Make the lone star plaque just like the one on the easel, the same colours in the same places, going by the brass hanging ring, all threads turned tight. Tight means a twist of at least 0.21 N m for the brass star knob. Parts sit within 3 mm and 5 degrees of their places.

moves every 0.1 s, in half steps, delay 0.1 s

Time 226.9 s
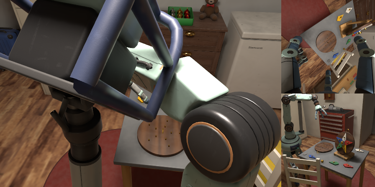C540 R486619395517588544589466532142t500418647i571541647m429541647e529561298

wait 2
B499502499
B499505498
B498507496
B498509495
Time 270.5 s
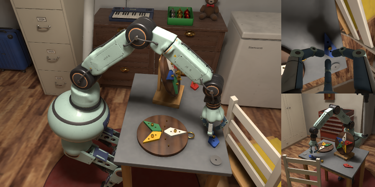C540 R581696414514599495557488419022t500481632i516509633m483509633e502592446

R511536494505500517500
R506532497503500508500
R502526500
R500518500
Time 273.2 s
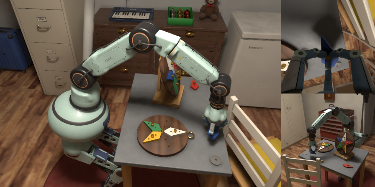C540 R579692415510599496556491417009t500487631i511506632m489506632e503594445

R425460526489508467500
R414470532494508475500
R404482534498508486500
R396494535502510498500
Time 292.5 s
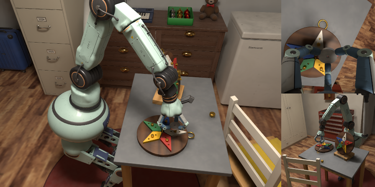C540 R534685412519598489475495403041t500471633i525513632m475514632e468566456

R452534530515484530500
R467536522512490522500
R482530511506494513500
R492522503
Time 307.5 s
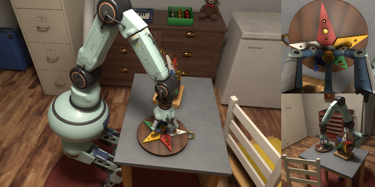C540 R524697419500600500407500536024t500480631i518510632m485510631e475570452

Rt500504498i491496496m506496497
Rt500501499i497499499m502499499
R500502502500490500500t500499500i501500500m499501500
R502502502500448500500t500497500i502501500m497502500
R500502500500404500500t500496500i503502500m497502500
R500500500500388500500t500497500
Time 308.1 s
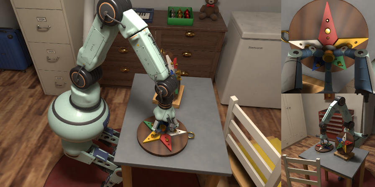C540 R524697419500600500402500519027t500478631i520512632m483510632e475570452

R500500500500384500500
R500500500500384500500
R500500500500384500500m497501500
R500500498500384500500t500499501
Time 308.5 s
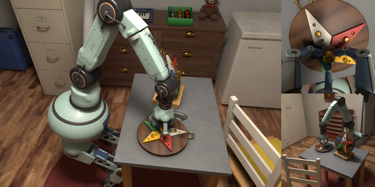C540 R524697419500600500430500429033t500475631i522513632m481512632e475570452

R500500498500384500500
R500500500500384500500m499501501
R500500500500384500500t500500501m499500501
R500500500500384500500
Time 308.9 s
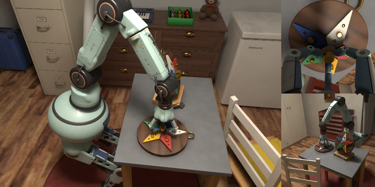C540 R524697419500600500510500401035t500474632i522513632m478513632e475570452

R500500500500382500500
R500500500500384502500
R500500500498384502500i501500501
R500500500500384500500
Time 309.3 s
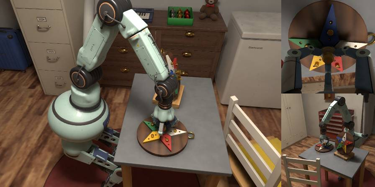C540 R524697419500600500577500436035t500474633i522513632m478513633e475570452

R500498500500384500500
R500500500500382500500
R500500500500382500500
R500500500500382500500
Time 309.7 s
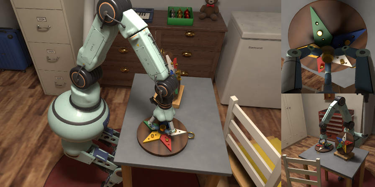C540 R524697419500600500598500519036t500474633i523513633m478513633e475570452

R500500500500382502500
R500500500500384502500
R500500500500384500500
R500500500500382500500
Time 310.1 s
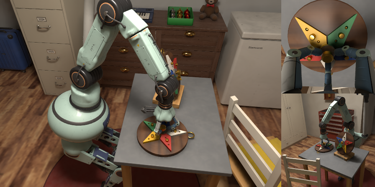C540 R524697419499600500547500588036t500474633i523513633m478513633e475570452

R500500500500382500500
R500500500500384500500
R498500500500392500500
R498500500500432500500
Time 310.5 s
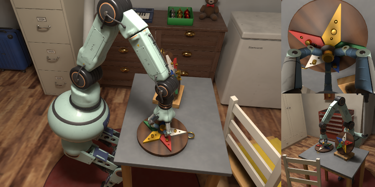C540 R524697419499600500461500592036t500474633i523513633m478513633e475570452

hold
hold
hold
Rt500505500i495497500m504498500
hold
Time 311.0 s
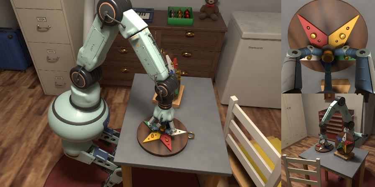C540 R524697419499600500435500576036t500474633i523513633m478513633e475570452

Rt500505500m504498500
Rt500498500i495497500m504498500
R500500500i499500500m504498500
Rt500500499i499499499m501500499
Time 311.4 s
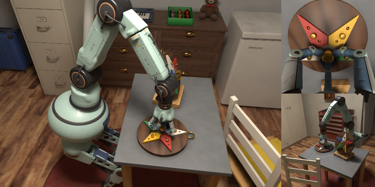C540 R524697419499600500435500576027t500477633i518510634m482510633e475570452

Rt500504498i495497496m504498497
Rt500507496i490495493m508495494
Rt500506497i491495494m507496495
Ri492496496m507496496
R502498500500526500500t500504498
R502498500500574500500
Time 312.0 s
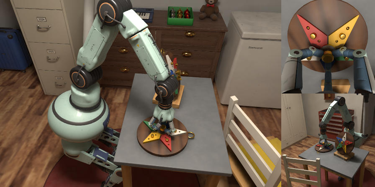C540 R524697419499600500437500578024t500479632i517510632m483510632e475570452

R500500500500606500500
R500500500500616500500i492495495
R500498500500616500500t500505497i491495494m508495495
R500498500500616500500t500506497i490494493m509494494
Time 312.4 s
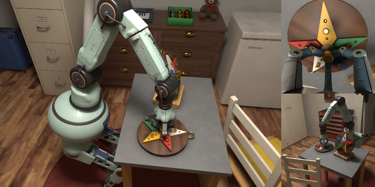C540 R524697419500600500510500599024t500479632i517509632m483510632e475570452

R498500500500618500500t500507497m510494494
R498500500500618500500
R498498500500620500500
R498498500500618500500
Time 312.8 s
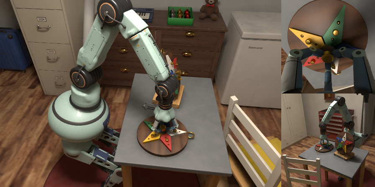C540 R524697419500600500584500554023t500479632i516510632m483510632e475570452

R498500502500616500500
R498500502500618500500
R498498502500616500500
R498500502500618498500
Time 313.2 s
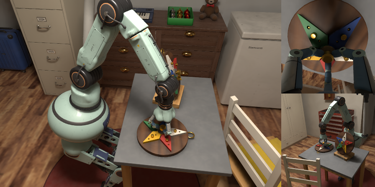C540 R524697418499600500595501469023t500479632i516510632m483510632e475570452

R498500502500618498500
R499498504500618500500
R499500504500618500500
R501500504500618500500
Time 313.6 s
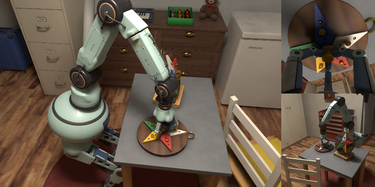C540 R524697418499600500536500407023t500480632i516510632m483510632e475570452

R501498504500618500500
R501500504500618498500
R501500504500618498500
R500500502500618500500
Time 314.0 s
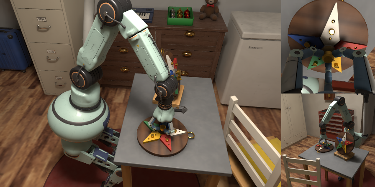C540 R524697418500600500450500414023t500480632i516510632m484511632e475570452

R502500502500616500500
R502500502498616500500
R502500502500618500500
R502500502500616500500
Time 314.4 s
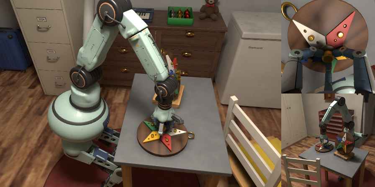C540 R524697419500600500401500485023t500480632i517510632m484510632e475570452

R502500500500590500500
R502500500500544500500
hold
hold
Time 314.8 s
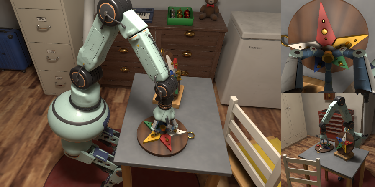C540 R524697419500600500407500537023t500480632i517510632m484510632e475570452

R502500500498496500500t500504497i492495495m507495495
R502500500498488500500t500501499i497498499m503498499
R502500500500448500500t500499500i501500500m499500500
R502500500500404500500t500497500i503501500m497502500
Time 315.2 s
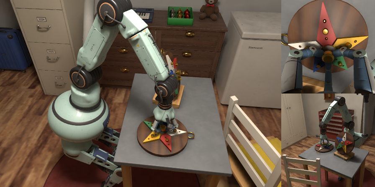C540 R524697419500600499404500529024t500479632i517511633m484510632e475570452

R500500500500384500500t500495501i504502500m496503500
R500500500500382500500t500496500
R500500500500384502500t500498500
R500500500500384502500i502500500m498501500
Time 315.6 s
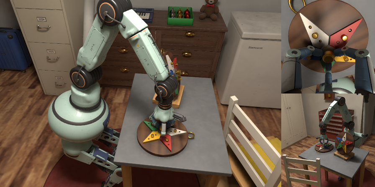C540 R524697419500600499422499438034t500475632i521513633m480513632e475570452

R500500500500384500500m498500500
R500500500500384500500
R500500500500384500500t500499501
R500500500500384500500
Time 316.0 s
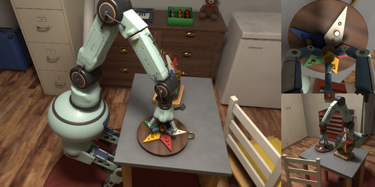C540 R524697419500600499488499401035t500475632i522513633m478513632e475570452

R500500500500384502500
R500500500500384502500
R500500500500384500500
R500500500500384500500
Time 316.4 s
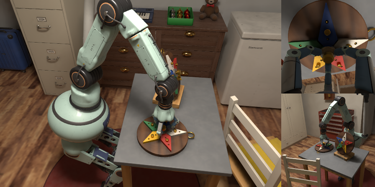C540 R524697419500600500570500428036t500474633i522513633m478513632e475570452

R500500500500384502500
R500500500500384502500
R500500500500382500500
R500500500500382500500
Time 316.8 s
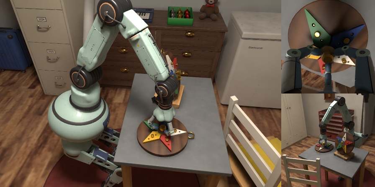C540 R524697419500600500600501508036t500474633i523513633m478513632e475570452

R500500500500382500500
R500500500500384500500
R500500500500384500500
R500500500500384500500
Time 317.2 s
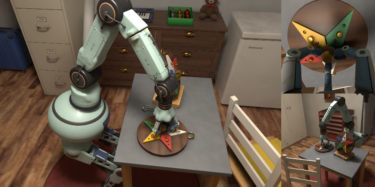C540 R524697419500600500556500583036t500474633i523513633m478513632e475570452

R500500500498384500500
R500500500498384500500
R500498500500384502500
R500500500500390502500
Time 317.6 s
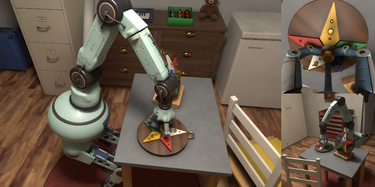C540 R524697419500600500472500596036t500474633i523513633m478513632e475570452

R500500500500432500500
R500500500500478500500
R500500500500496500500
hold
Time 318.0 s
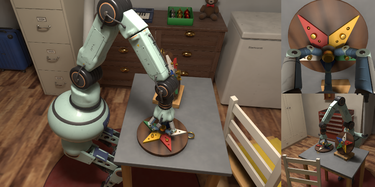C540 R524697419499600500435500576036t500474633i523513633m478513632e475570452

hold
Rt500506500i495498500m504497500
hold
Ri495498500m504497500
Rt500503500i495497500m504498500
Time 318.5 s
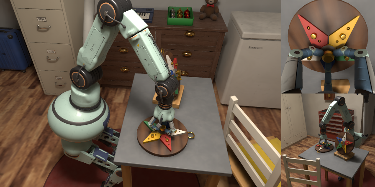C540 R524697419499600500435500576028t500478633i519511633m481511633e475570452

Rt500498499i500499499m504498500
Rt500499499i498499498m501500499
Rt500503498i494497496m504498497
Rt500506497i491495495m507496495
R500500500500508500500t500504498i492495496m506497496
R500498500500550500500t500504498i492495495m507496496
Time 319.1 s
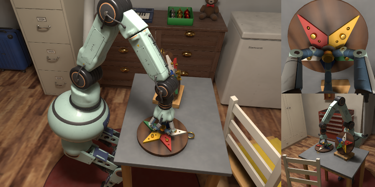C540 R524697419499600500436500577024t500479632i517510632m483510632e475570452

R502498500500594500500
R502500500500612498500t500505497
R500500500500616498500i491495494m508495495
R500498500500618500500t500506497i489494494
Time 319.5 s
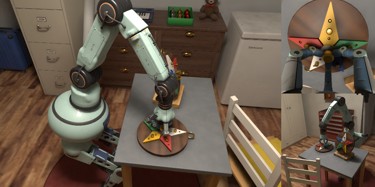C540 R524697419500600500499500600024t500479632i517510632m484510632e475570452

R500498500500616500500t500507496i489494493m509494494
R498500500500616500500
R498500500500618500500
R498498500500618500500
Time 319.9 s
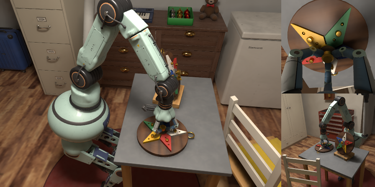C540 R524697419500600499577501564023t500479632i516510632m483509632e475570452

R498498500500618498500
R498500502500618498500
R498500502502618500500
R498498502502618500500
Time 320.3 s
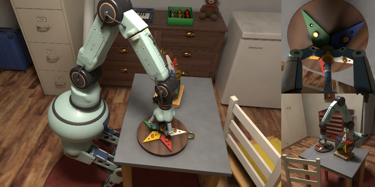C540 R524697418500600499598500480023t500480632i516510632m483509632e475570452

R498498502500618500500
R498500502500616500500
R501500504500618500500
R501498504500616500500
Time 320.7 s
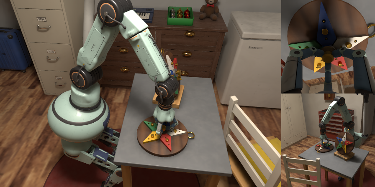C540 R524698418499600500535500406023t500480631i516510632m483510632e476570452

R501498504500616498500
R501500504498618498500
R500500502500618500500
R500498502500618500500
